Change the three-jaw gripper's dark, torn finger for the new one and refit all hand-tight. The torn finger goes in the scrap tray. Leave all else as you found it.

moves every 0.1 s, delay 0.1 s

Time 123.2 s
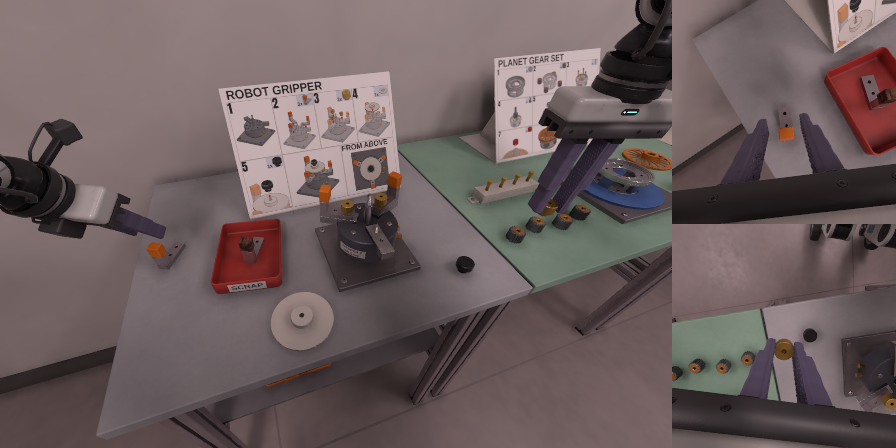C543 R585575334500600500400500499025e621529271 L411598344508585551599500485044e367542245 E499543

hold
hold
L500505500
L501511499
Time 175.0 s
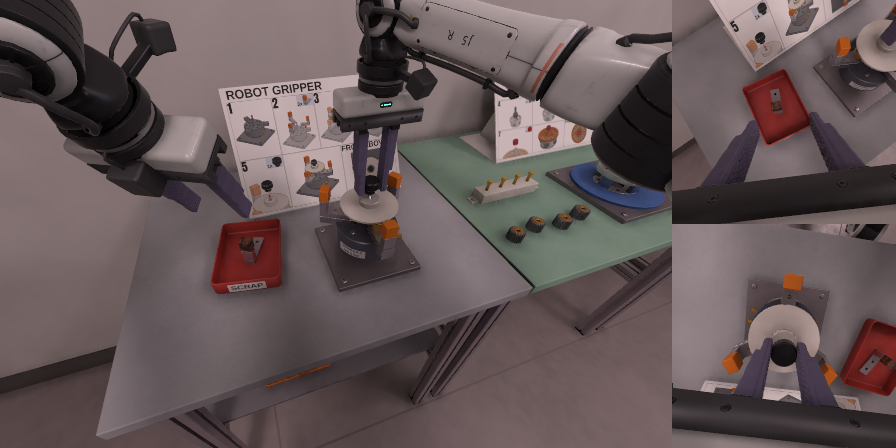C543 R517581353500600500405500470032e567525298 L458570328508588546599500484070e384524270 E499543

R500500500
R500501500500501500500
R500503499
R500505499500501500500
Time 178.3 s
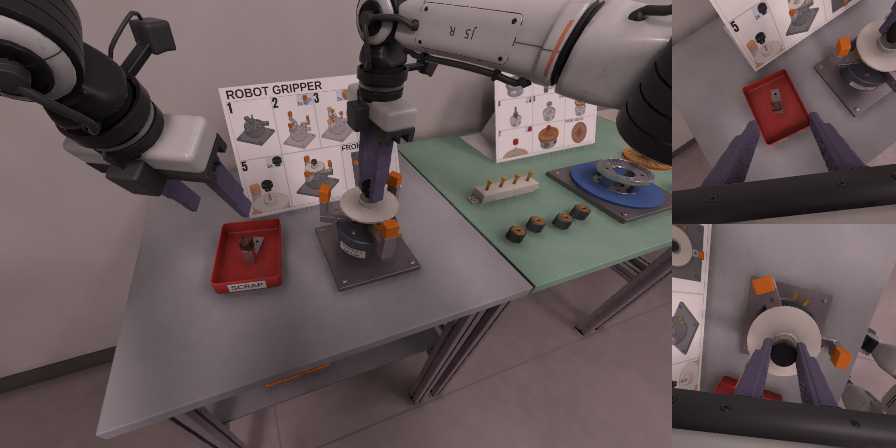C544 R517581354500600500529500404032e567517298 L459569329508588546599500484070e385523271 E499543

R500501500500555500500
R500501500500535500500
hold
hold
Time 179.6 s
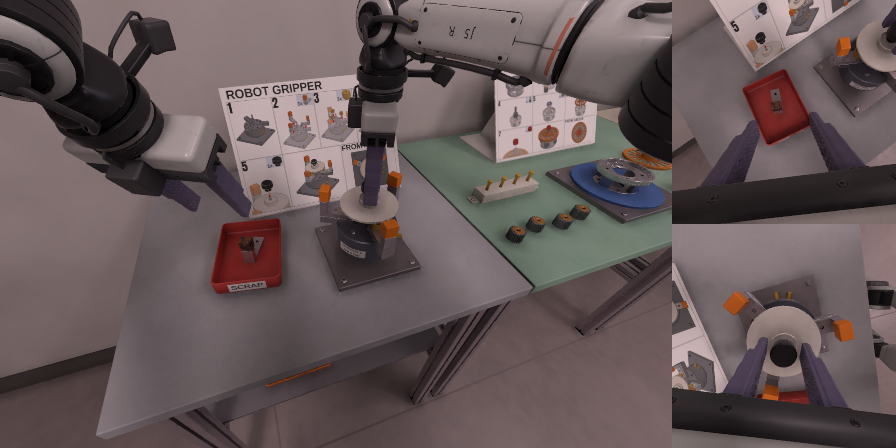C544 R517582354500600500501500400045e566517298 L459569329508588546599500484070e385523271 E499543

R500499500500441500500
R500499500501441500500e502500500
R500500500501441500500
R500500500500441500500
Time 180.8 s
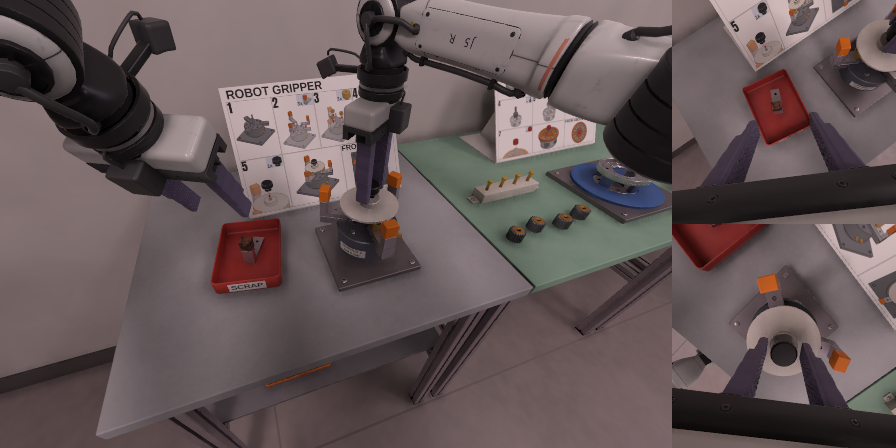C544 R517581354500600500545500589045e568521299 L459569329508588546599500484070e385523271 E499543

R500500500500442500500
R500500500500441500500
R500500500500441500500
R500500500500441500500
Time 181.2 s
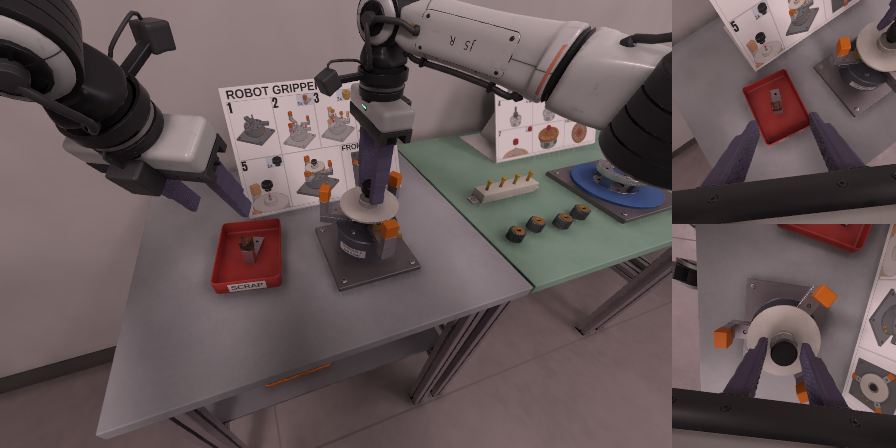C544 R517581354500600500470500595045e568523299 L459569329508588546599500484070e385523271 E499543

R500500500500441500500
R500500500500441499500
R500500500500441500500e499498500
R500500500500441500500
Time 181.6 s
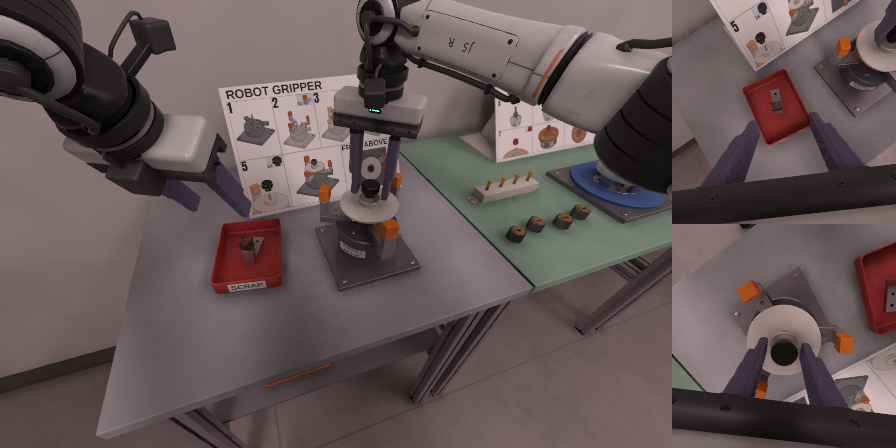C544 R517581354500600500403500526045e568524299 L459569329508588546599500484070e385523271 E499543

R500499500500455500500
R500500500500478500500
hold
hold
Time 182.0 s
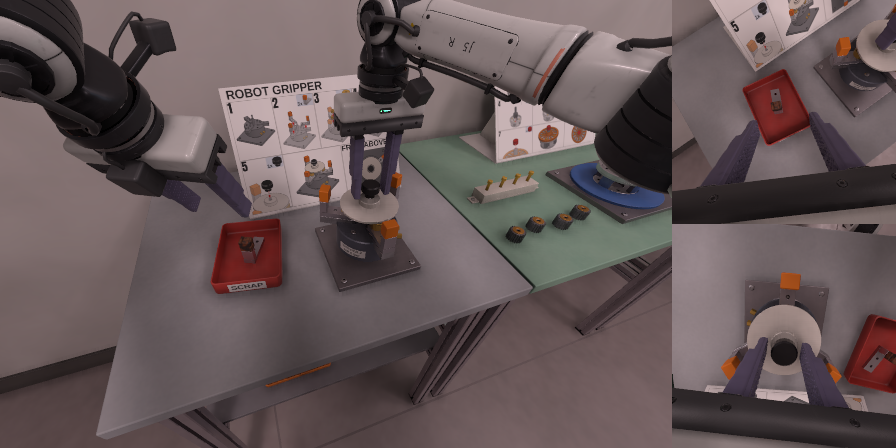C544 R517581354500600500403500474045e568524299 L459569329508588546599500484070e385523271 E499543

R500500500500501500460
R500500500500500500460
R500500500500500500460
hold
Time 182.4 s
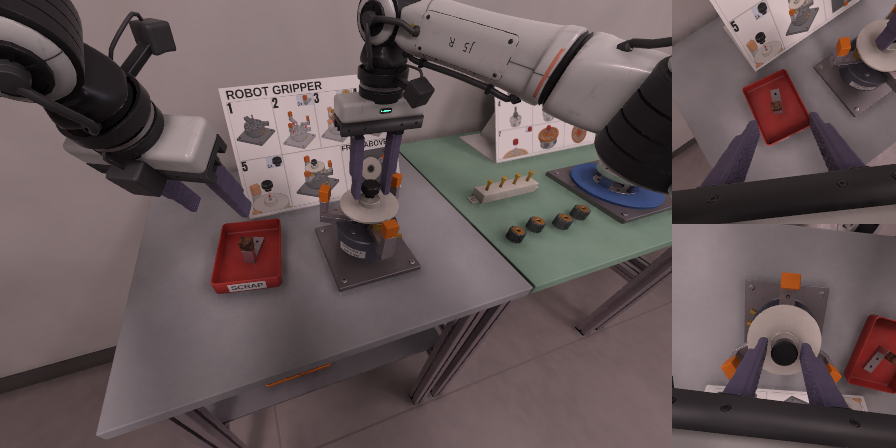C544 R517581354500600500404500473045e568524299 L459569329508588546599500484070e385523271 E499543

hold
R500500500500500500467
R500500500500504500500
R500500500500525500500
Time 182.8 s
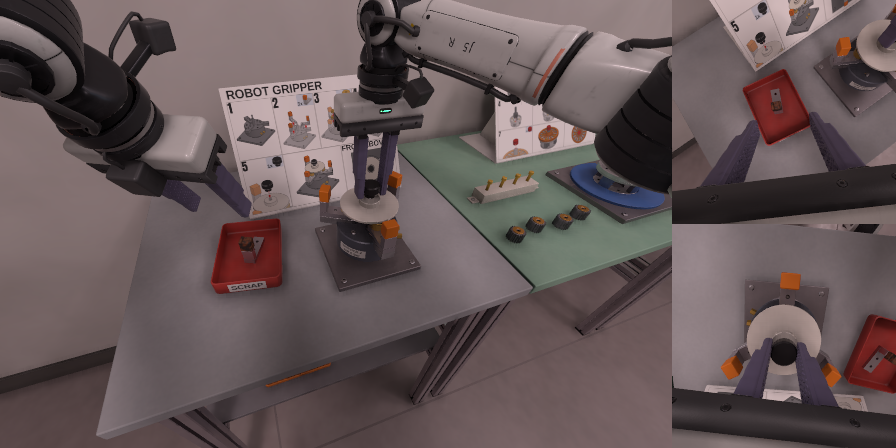C544 R517581354500600500403500474032e568524299 L459569329508588546599500484070e385523271 E499543

R500500500500547500500
R500500500500557500500
R500500500500559500500
R500500500500559500500
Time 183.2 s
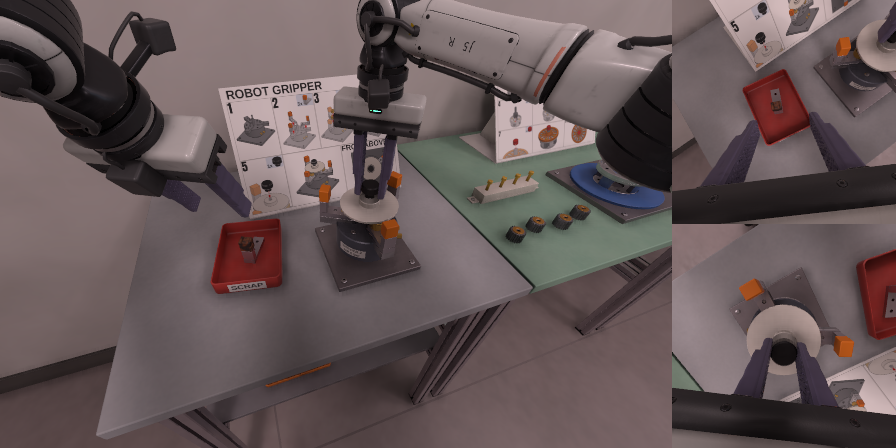C544 R517581354500600500405500531032e568523299 L459569329508588546599500484070e385523271 E499543

R500500500500559500500
R500500500500559500500
R500500500500560500500
R500500500500560500500
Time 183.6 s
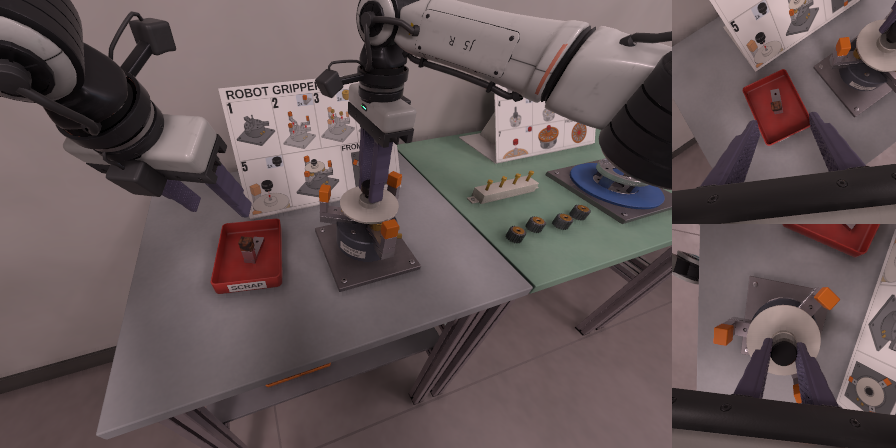C544 R517581354500600500475500597032e568523299 L459569329508588546599500484070e385523271 E499543

R500500500500559500500
R500500500500559500500
R500500500500559500500e499494499
R500500500500559500500
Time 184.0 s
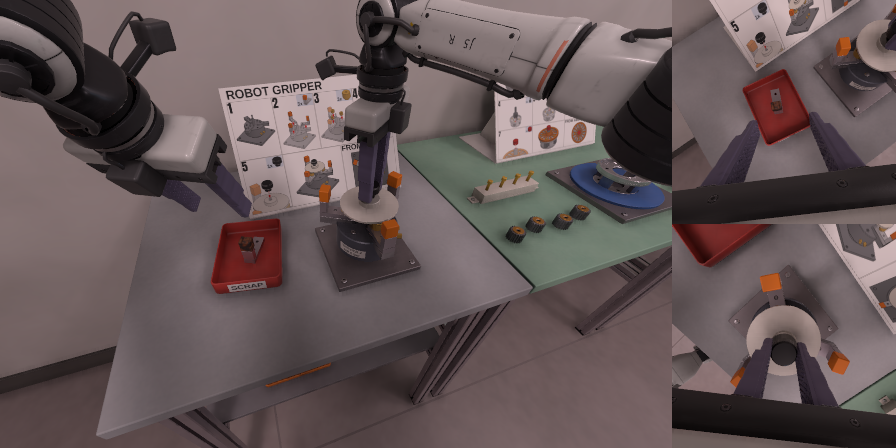C544 R517582354500600500560500580032e568522299 L459569329508588546599500484070e385523271 E499543

R500500501500559500500
R500500501500560500500
R500500501500560500500
R500500501500559500500
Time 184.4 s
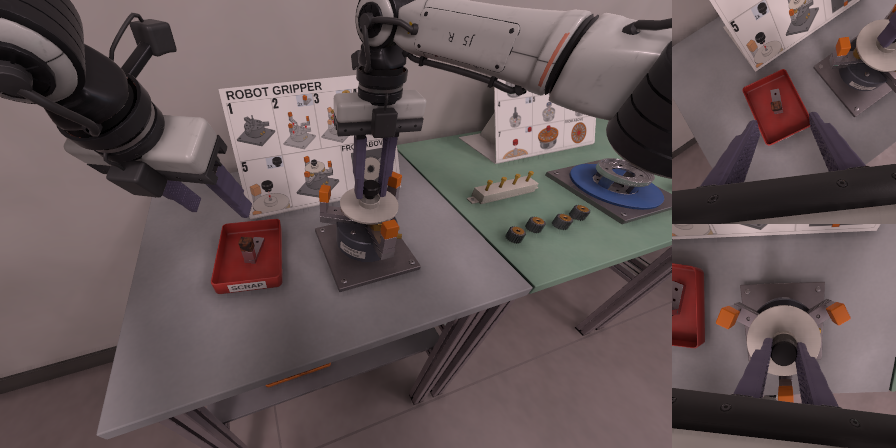C543 R517583353500600500599500514032e567521297 L458570328508588546599500484070e384524271 E499543

R500500501500559500500
R500500501500559500500
R500500501501559500500
R500500501501560500500
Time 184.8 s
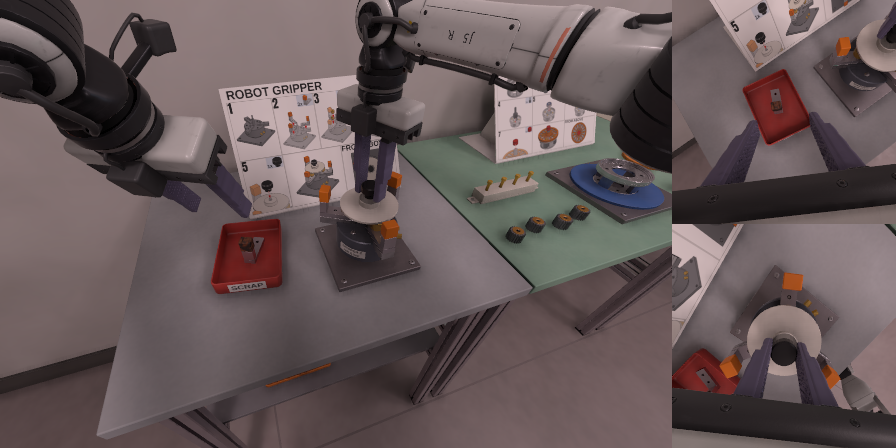C543 R517583353500600500565500424032e566520297 L458570328508588546599500484070e384524271 E499543

R501500501500560500500
R501500501500559500500e498493498
R501500500500555500500
R501500500500535500500
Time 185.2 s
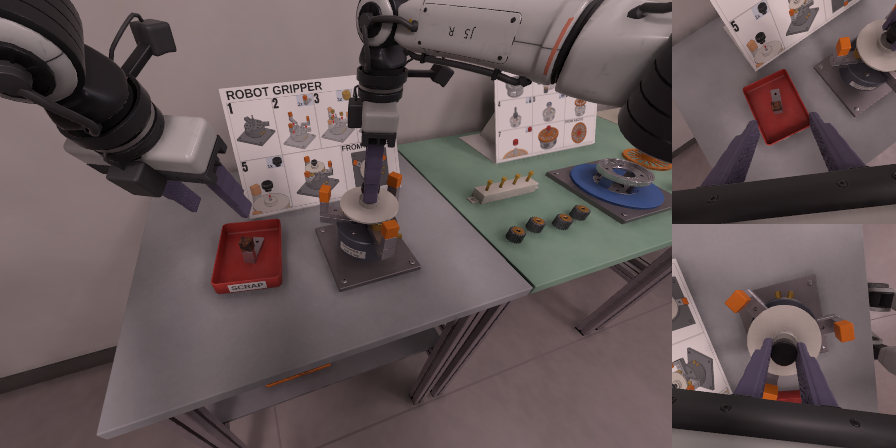C543 R517583353500600500482500402032e566518297 L458570328508588546599500484070e384524271 E499543

hold
hold
hold
R501500500500500500513
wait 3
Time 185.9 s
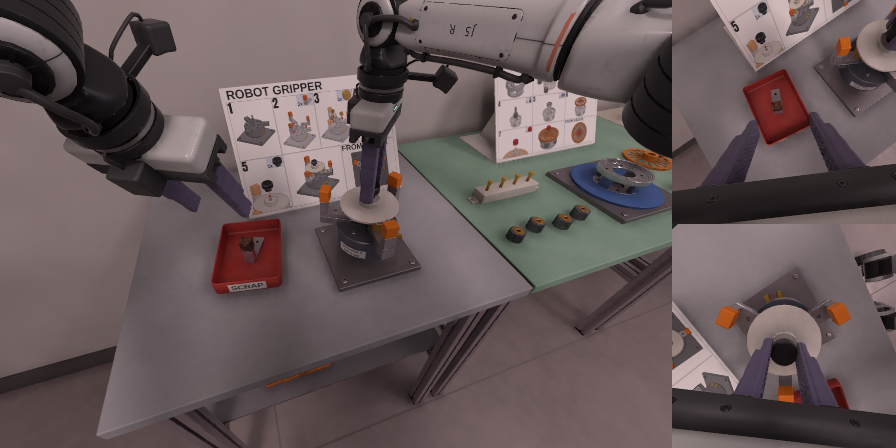C543 R517582356500600500463500407032e566516299 L458569330508588546599500484070e385523272 E499543

hold
hold
R499500500500487500500
R499500500500463500500
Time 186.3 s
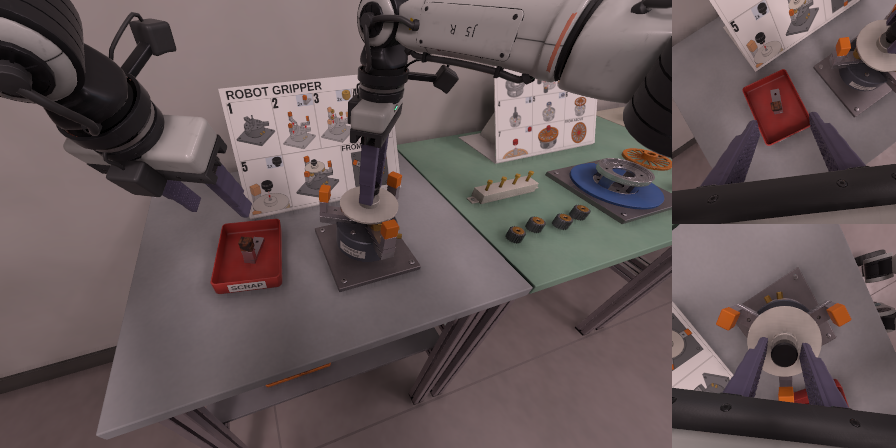C543 R517583353500600500465500406045e566517296 L458570328508588546599500484070e384524270 E499543

R499500500500446500500
R500500500501442500500
R500500500501441500500
R501500500500441500500
